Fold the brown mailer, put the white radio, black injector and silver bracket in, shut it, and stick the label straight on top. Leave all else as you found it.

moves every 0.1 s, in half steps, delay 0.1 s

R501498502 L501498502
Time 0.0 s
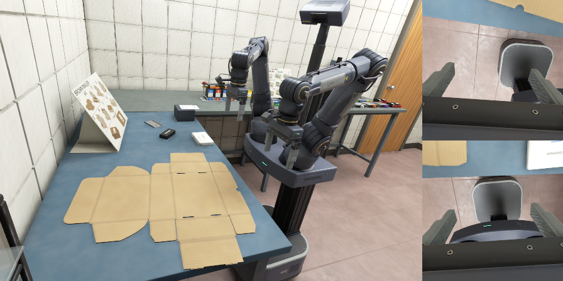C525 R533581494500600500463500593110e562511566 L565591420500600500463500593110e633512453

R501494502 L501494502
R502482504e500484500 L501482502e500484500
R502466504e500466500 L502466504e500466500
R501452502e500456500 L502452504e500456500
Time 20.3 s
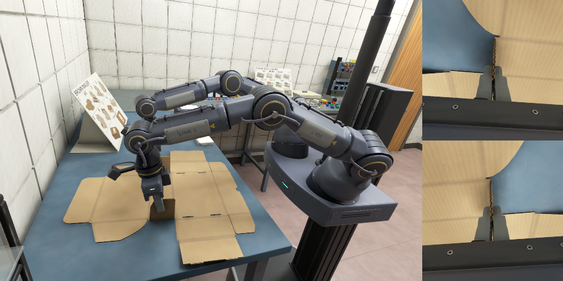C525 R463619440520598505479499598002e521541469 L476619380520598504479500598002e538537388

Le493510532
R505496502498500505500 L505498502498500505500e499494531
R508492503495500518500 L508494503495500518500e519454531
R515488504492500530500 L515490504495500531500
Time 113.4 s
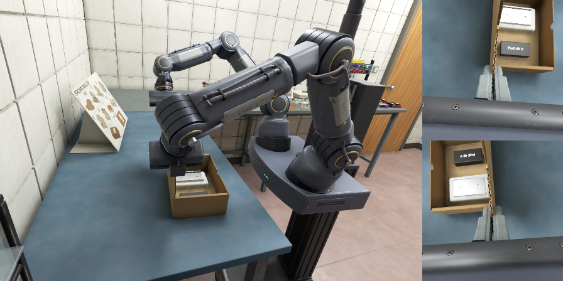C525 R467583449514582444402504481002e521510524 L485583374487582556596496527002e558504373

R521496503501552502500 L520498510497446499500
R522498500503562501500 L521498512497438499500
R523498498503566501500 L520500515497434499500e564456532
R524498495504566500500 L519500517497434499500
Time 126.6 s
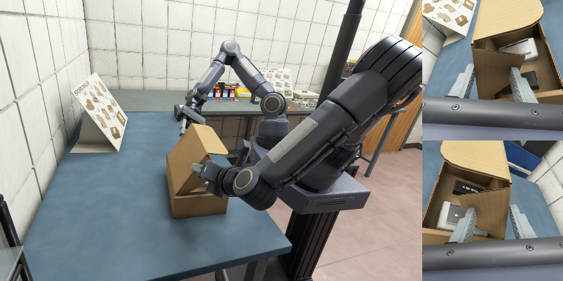C525 R488591444497539408420444479049e525521550 L502591391453539579581555521051e580509351

R512510503496500515500e498542534 L510506502497500517500e557558439
R515516504494500520500e497564546 L513512505495500522500e566582433
R518522505492500526500e500598560 L518518505493500528500e575606429
R518522505491500528500e502612561 L515518504494498529500e571614440
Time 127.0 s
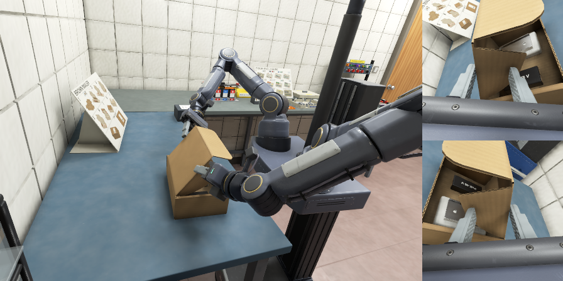C525 R490594444492536407428434481049e525531558 L504594391448535578573566518048e594522336

R512518503492500526500e507602548 L512516503495498527500e557604457
R508510503496500515500e505562524 L508508503496500515500e532564478
Re502526508 L504504503498500505500e512528492
Le499506498
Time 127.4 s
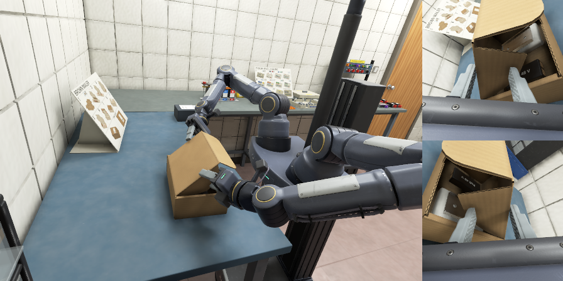C525 R493597445486529405440421484050e526551569 L506597392442529576560579515048e606543327

hold
R502500499 L503498501
L515490486e517498503
L529480468498498496506e545490507
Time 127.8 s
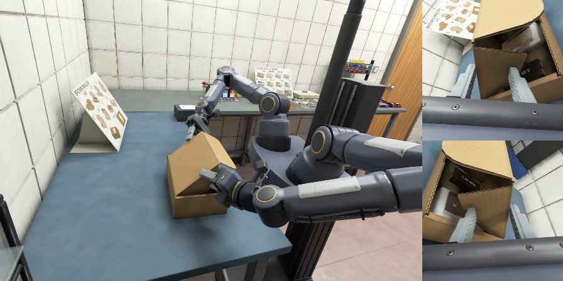C525 R493597445486529405440421484050e526551569 L507597391442529576560579515048e608542327

L531470472488492484500e543444524
L521466492475486466511e515386550
R503500501 L510464511468480456500e484342583
L506462517467478454505
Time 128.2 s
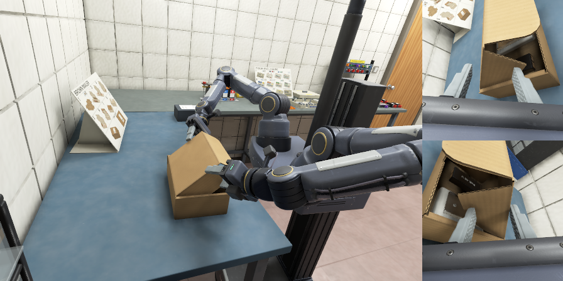C525 R493597445486529405440421484049e526551569 L512590388444552564574566511059e612521337

L508460521469480453500
L509458523468480451505
L506458526467480454500
L507462532468480456500
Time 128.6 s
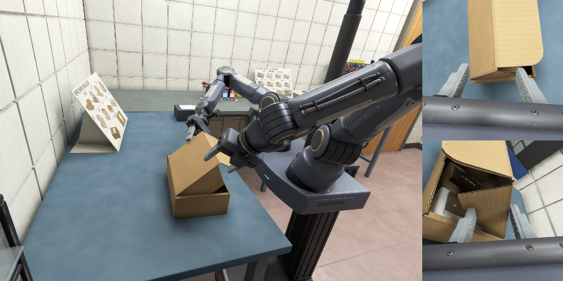C525 R493598445486529405440421484050e526551568 L513582393460582541591540510069e604494365

L503472539470480457500
L498482547469480457500
L490496562469480459500e390530468
L485504580471480463500e361538482
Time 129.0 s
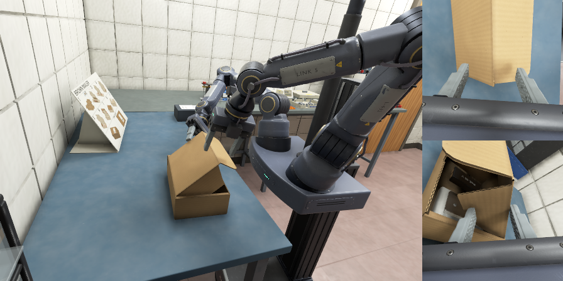C525 R493598445486529405440421484050e526551568 L513578401481596519597516516069e596493367

L483514581476484467500
L489522570480488476500
L495532545488492484500
L502544523
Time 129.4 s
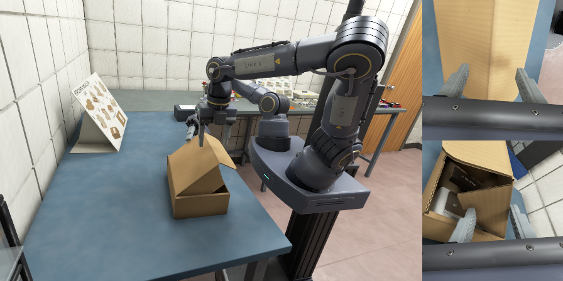C525 R493598445486529405440421484050e526551568 L509583418503600501597497526069e565502368

L504540505
L504522500
hold
hold
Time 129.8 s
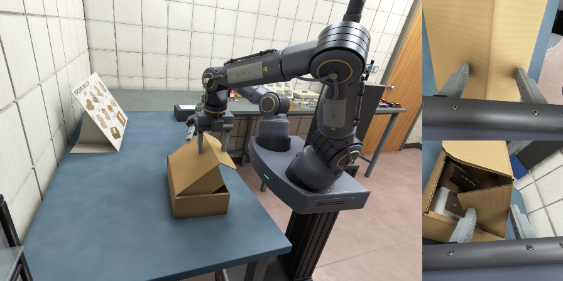C525 R493598445486529405440421484049e526551569 L509588419503600501597497526069e562503368

hold
hold
hold
L503498496
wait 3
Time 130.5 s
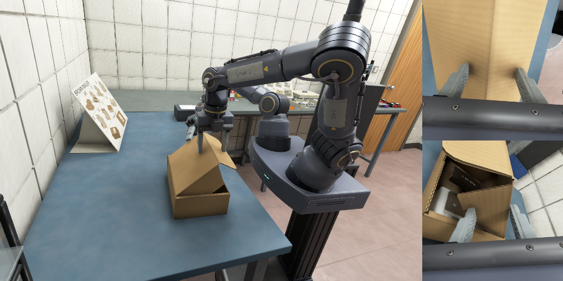C525 R493598445486529405440421484049e526551569 L509588418503600501596497526069e563503368

R507490528
R510482557497500499500e555488540 L502500499499500503497
R512478576489504492500e576514557 L506506499496500511500
R510480586481508483495e591546565 L508514498494500520493
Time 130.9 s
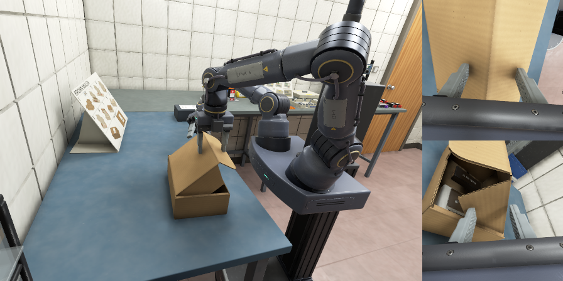C525 R494595453486528405439422486049e536550576 L509588418502600501597498526069e564503368

R510482599471514472500e613580570 L508520498492500530500
R507484607462518463492e627596561 L504520498489500538487
R508484614456520459500e628576545 L501520497488500544500
R506484615455520457497e621548526 L498518496488500544494e519488513
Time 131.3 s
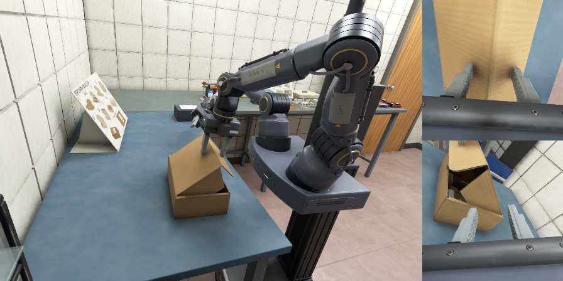C525 R496592475479509403423438511041e562567588 L510592418478597494594523525056e571497371

R503482614456520459500e609530514 L496514497489500543500e509482524
R502484616456520459497e601518507 L496514497490500540497e503482521
R503486618455520457500e593508500 L499514498490500536500e489492528
R503488618455520457497e586500494 L502516499491500528500
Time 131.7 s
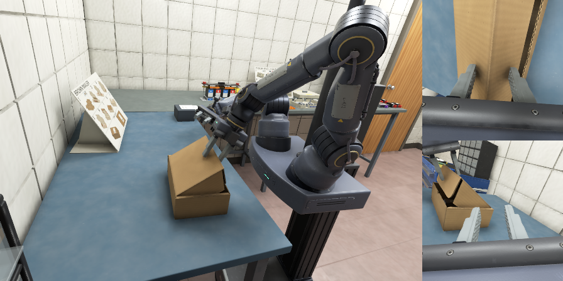C525 R497589500464486408412472538035e585571590 L510596418450586487583552522048e571495376

R503488618456520459500e576492492 L504516498493500523500e479502512
R502492621455522457500e568484490 L506520499496500520500e462514514
R501494619457522456500 L506522499497498517500e454516515
R500496622459522455500 L507520501497498512510
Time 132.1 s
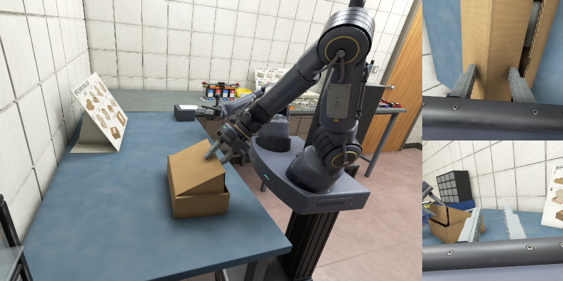C525 R497587526444473422417515554032e600567588 L511600418437576483573565519048e564497380

R501502619462520454500 L509516500500500500500
R503504618465520450497 L512512501503500488524
R504506620467520449500 L517508503507500477500
R505508622469520448500 L520506504509500472500
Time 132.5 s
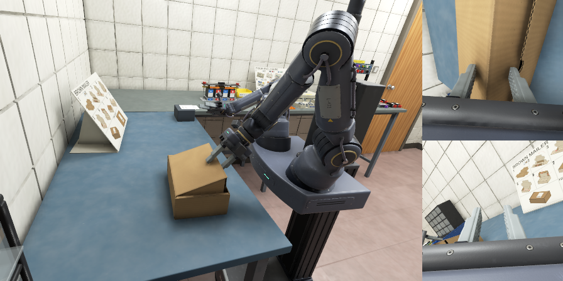C525 R498587552424477439439557555032e607554585 L513603419439577483575563520059e563497380

R505510617470520450500 L516504501508500470500
R505514622468522447500 L513504500509500467500
R505514617466522448500e466424485 L512514501509500472500
R508514618466522448500e438418485 L512524501508500479500
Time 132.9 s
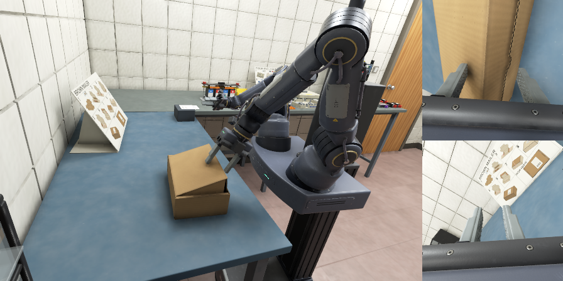C525 R499590575412494453469583547029e606542582 L515604419455588488586547523072e567496377

R507514616467520449500e430430487 L509530500504500485500
R508516618469520448500e437454493 L506530499504500489500
R507524607470520450500 L504526500502500495500
R504532591471520454500 L504522498
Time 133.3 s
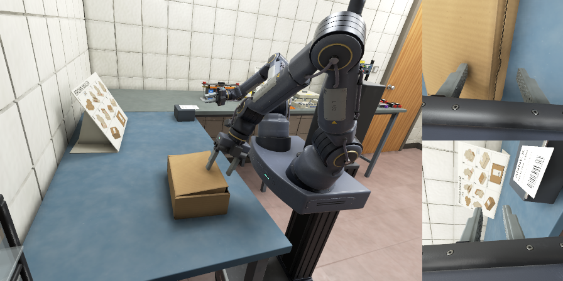C525 R501594604408522466515596523029e591528580 L517610420466594492591535524072e562500376

R495550549482512471500 L504518498
R487562511 L502514499
R489546496
L502498499
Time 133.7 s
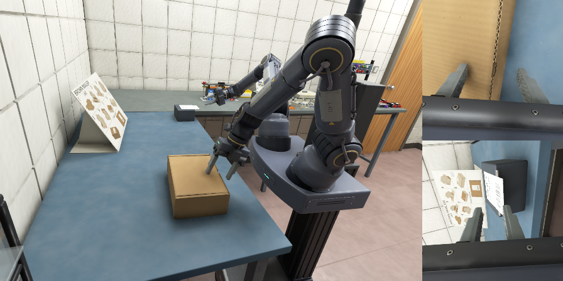C525 R499605613411534469532594511029e586534583 L517613420466594491591535524072e559501376

L503474496
L503450492
R503498496 L503442474506502499500
L504450452513504498500
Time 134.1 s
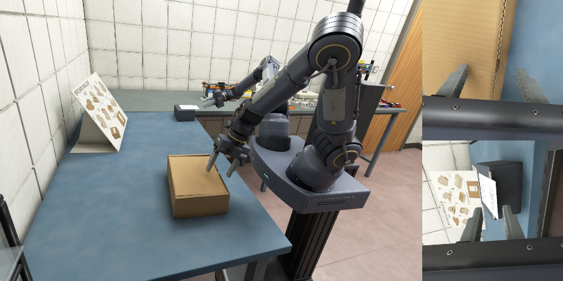C525 R499605613411534469532594511029e586534583 L517608419467594491591535524072e565498375

L504458425519504498500
L505464409522506496500
L504466403525506497500
L504466401525508497500
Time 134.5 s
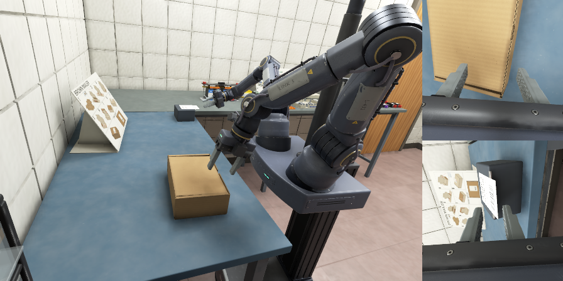C525 R499605613411534469532594511029e586534583 L518597403469595507592529526072e591493367

L505468400525508497500
L505468395527508496500e544514477
L505466394527508496500e531522467
L506464391527508496500e519528460
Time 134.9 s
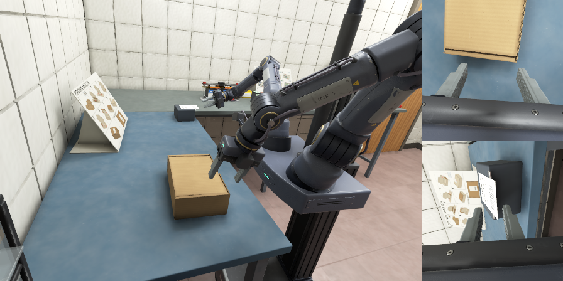C525 R499606613411534469532594511029e586534583 L518590381472592526594522526072e602496362

L506474424519504498500e507520468
L504490467509502500500e501510484
hold
hold
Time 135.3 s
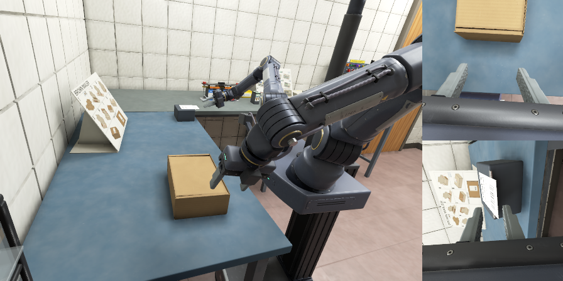C525 R499605613411534469532594511029e586534583 L519586368474589537595518525072e603498358

hold
hold
hold
R501498497 L500502500
hold
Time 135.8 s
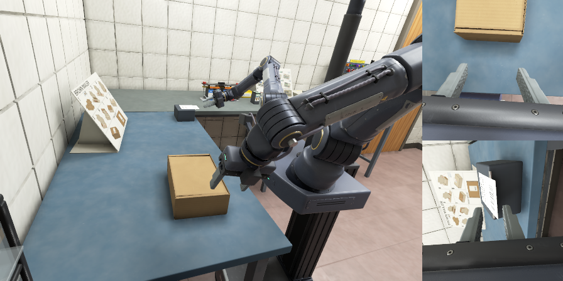C525 R499605613411534469532594511029e586534583 L518586368474589537595518525072e603498358

hold
hold
R477512489500502500500
R453522480500504500500
R445516478
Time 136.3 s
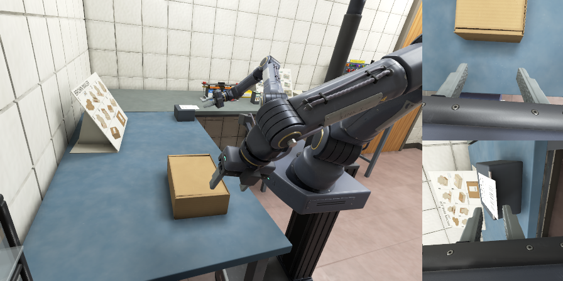C525 R495607611411534470532594511029e584535584 L518586369474589537595518525072e603499358

R454502482
R472498489
hold
R502498499
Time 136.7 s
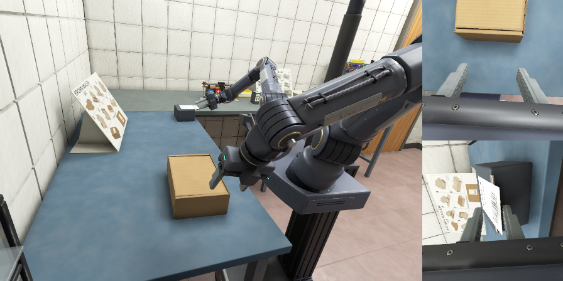C525 R487609608411534471532594511029e580536584 L518586369474589537595518525072e603499358

R504498500500500500496
R502498499
hold
hold
hold
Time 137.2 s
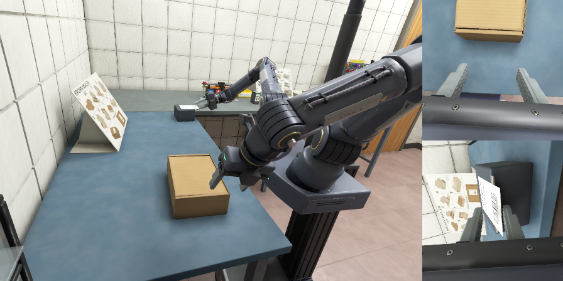C525 R487609609411534471533594510029e580536584 L518586369474589537595518525072e603499358

hold
hold
R502498499500500500496
hold
R502498499500500500496
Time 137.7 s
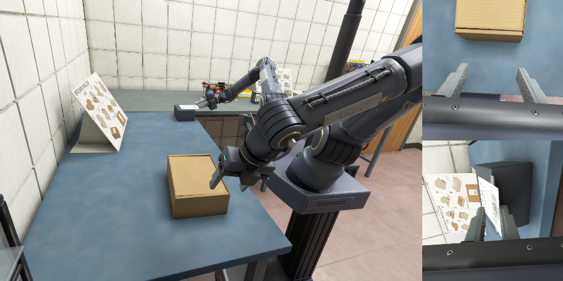C525 R487609609411534471533594510021e580536584 L518586369474589537595518525072e603499358

hold
R502498499500500500496
hold
R502498499500500500497
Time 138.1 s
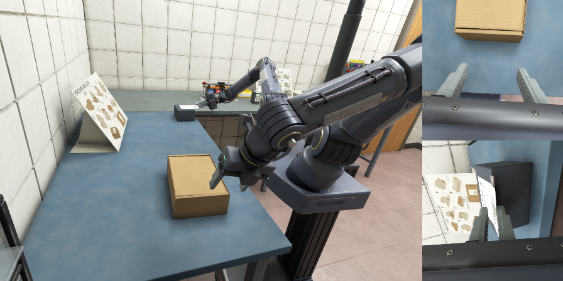C525 R487609609411534471533594510013e580536584 L518586369474589537595518525072e603499358

hold
R502498499501500502497
hold
R501498497500500500497
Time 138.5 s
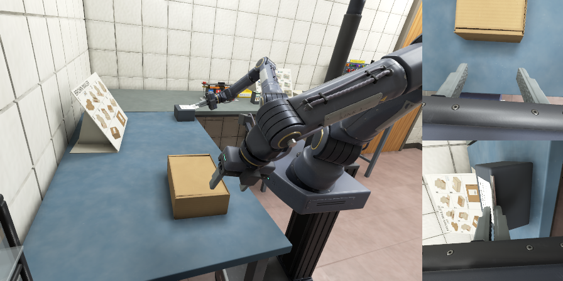C525 R487609609410534471532594511003e581536584 L518586369474589537595518525072e603499358

hold
hold
R501492497
R498482496
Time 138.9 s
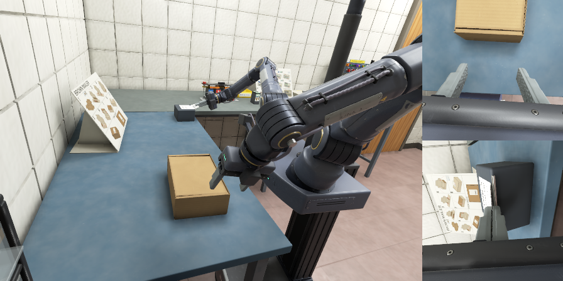C525 R487608609410534471532594511000e581536584 L518586369474589537595518525072e603499358

R493462495
R486446493
R482436491
R481432489
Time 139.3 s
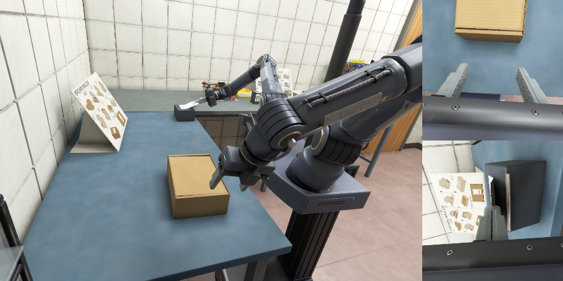C525 R485600608411534471533594511000e579529581 L518586369474589537595518525072e603499358

R477438471501500497500
R473448449503500492500
R470466414505500487500
R467478385506502484500
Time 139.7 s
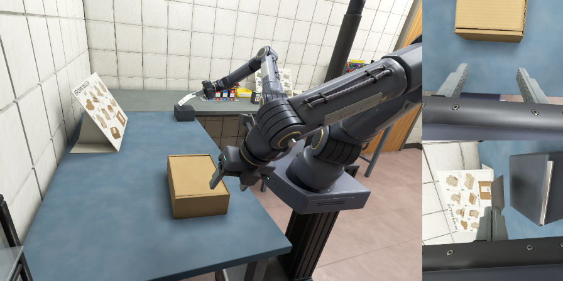C525 R480589602412537471535593511000e578520576 L518586369474589537595518525072e603499358

R464484369507502481500
R467486370507502481500
R467486370506500480500e480448441
R467486370506500480500
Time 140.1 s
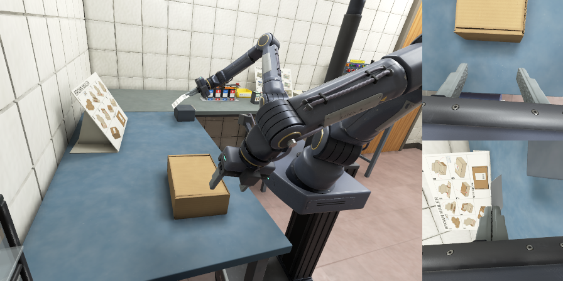C525 R471585573418551475549586515000e572503560 L518586368474589537595518525072e603499358

R467488370506502480500
R468490373507502481500
R473492387506500484500
R477494405504500485500e472486469
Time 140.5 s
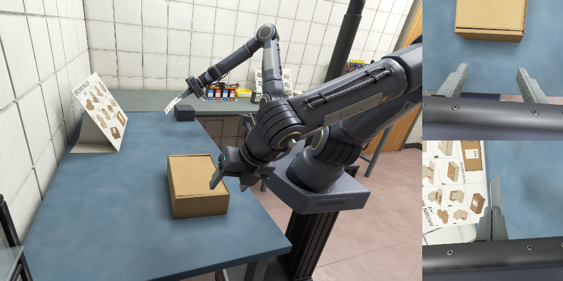C525 R464583545426564478561577518000e566496549 L518586368474589537595518525072e603499358

R477496416503500488500e472490474
R476496412500502496500e469494477
R474496404499502503500e465498479
R471498397497502508500
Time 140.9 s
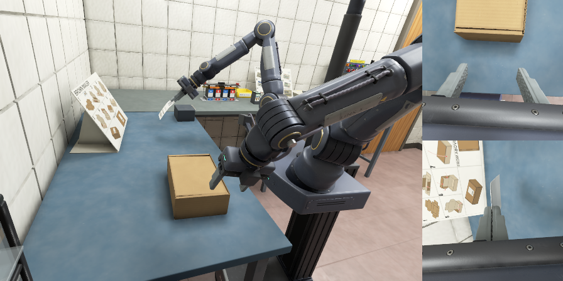C525 R458583526430568480566573519000e560494544 L518586368474589537595518525072e603498358

R465498386495500513500
R462500374494500516500
R460502370493500519500
R460504366494500520500
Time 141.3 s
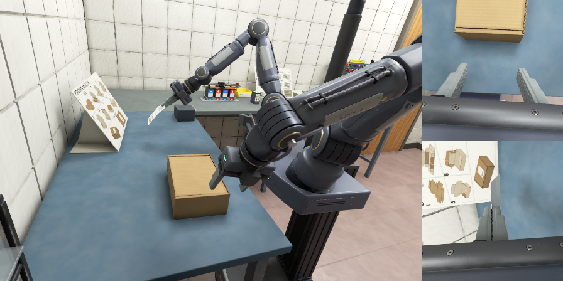C525 R450583502423561479558580517000e546495536 L518586368474589537595518525072e603498358

R462506370494502520500
R462508365495502522500
R460508366494502520500
R460508366494500520500
